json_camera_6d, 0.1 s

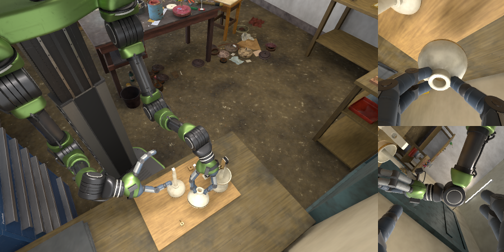R -108 158 804, 81 -45 36, -44 -89 -12, 116, tips 0 -67 145, 12 66 147, -12 65 147. L 48 265 896, -22 90 37, 96 26 -7, 24, tips 0 20 144, 12 -21 146, -12 -21 146. Base. Camera 1890, -1 -60 -80
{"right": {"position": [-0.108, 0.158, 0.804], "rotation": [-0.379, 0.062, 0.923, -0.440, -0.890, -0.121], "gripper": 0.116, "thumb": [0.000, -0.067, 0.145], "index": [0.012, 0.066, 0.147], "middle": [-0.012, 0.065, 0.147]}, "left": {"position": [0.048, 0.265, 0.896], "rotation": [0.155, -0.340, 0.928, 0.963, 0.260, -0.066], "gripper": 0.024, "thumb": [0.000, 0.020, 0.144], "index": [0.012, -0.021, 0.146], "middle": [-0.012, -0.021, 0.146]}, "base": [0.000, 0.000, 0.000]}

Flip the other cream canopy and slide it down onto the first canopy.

{"right": {"position": [-0.108, 0.157, 0.804], "rotation": [-0.379, 0.056, 0.924, -0.441, -0.889, -0.127], "gripper": 0.116, "thumb": [0.000, -0.067, 0.145], "index": [0.012, 0.066, 0.147], "middle": [-0.012, 0.066, 0.147]}, "left": {"position": [0.036, 0.217, 0.853], "rotation": [0.084, -0.183, 0.979, 0.941, 0.338, -0.018], "gripper": 0.010, "thumb": [0.000, 0.011, 0.142], "index": [0.012, -0.014, 0.144], "middle": [-0.012, -0.012, 0.143]}, "base": [0.000, 0.000, 0.000]}
